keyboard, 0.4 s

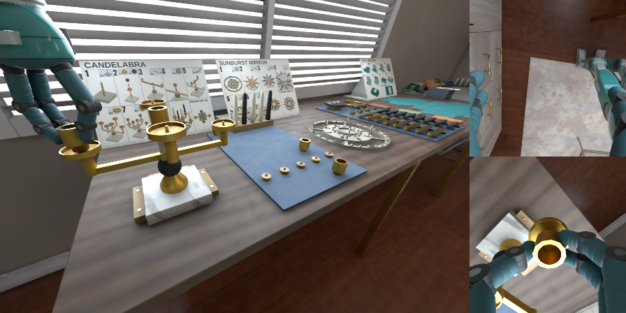R -245 99 247, 0 100 0, -98 0 21, 21, tips 0 -19 145, 12 19 146, -12 19 146. L -452 -119 -257, 0 100 0, 83 0 56, 126, tips 0 75 145, 12 -74 147, -12 -74 147. Base. Head -34 30. Camera 277, 0 50 87, 100 0 0

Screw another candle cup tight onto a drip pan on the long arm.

R> a1 f1 e47 x15
